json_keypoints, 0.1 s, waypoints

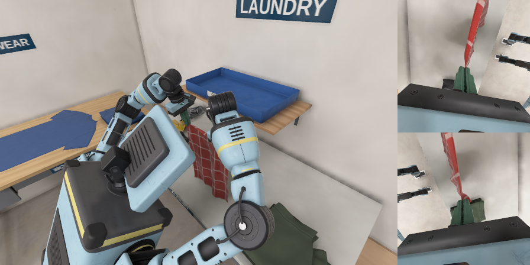R 493 -124 388, 21 11 -97, 98 -1 22, 2. L 495 124 381, 20 -10 -97, -98 -2 -20, 2. Base. Camera 103 -502 860, 47 65 -59, 78 -62 -6
{"right": {"points": [467.4, -137.1, 504.3, 482.2, -123.9, 385.4, 504.1, -124.1, 390.2]}, "left": {"points": [470.8, 136.6, 497.3, 484.7, 123.8, 378.3, 506.0, 124.3, 382.8]}, "base": [0.0, 0.0, 0.000]}

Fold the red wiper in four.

{"right": {"points": [467.6, -138.8, 502.7, 482.1, -125.7, 383.7, 505.7, -126.0, 389.0]}, "left": {"points": [472.7, 139.8, 495.9, 486.6, 127.7, 376.9, 506.2, 127.9, 380.9]}, "base": [-5.6, -22.4, -0.013]}
